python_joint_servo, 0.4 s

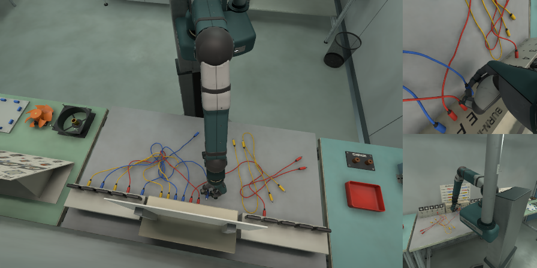R joints 6 68 86 4 -91, 643 -96 53, 24 -63 -74, 29 77 -57, 1, tips 18 34 106, 19 55 109, 7 45 63. Torso joints 867. Base. Camera 790 -132 943, -44 6 -90, 17 98 -1
arm.servo_j([0.107, 1.195, 1.500, 0.069, -1.592])
arm.gripper.move(0.001)
arm.move_thumb(0.018, 0.034, 0.106)
arm.move_index(0.019, 0.055, 0.109)
arm.move_middle(0.007, 0.045, 0.063)
torso.move(0.867)
base.move(0.000, 0.000, 0.000)

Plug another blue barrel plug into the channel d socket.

arm.servo_j([0.111, 1.233, 1.437, 0.099, -1.595])
arm.gripper.move(0.000)
arm.move_thumb(0.019, 0.047, 0.099)
arm.move_index(0.022, 0.041, 0.098)
